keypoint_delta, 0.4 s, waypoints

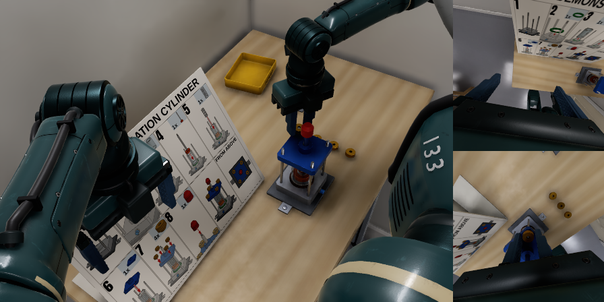R 110 644 611, -1 100 0, 91 0 42, 28. L -150 478 282, 0 100 0, 64 0 77, 110. Base. Camera 794, -5 76 65, 100 6 0

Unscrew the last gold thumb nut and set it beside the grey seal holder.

R500500500501499543498500457 L500500500
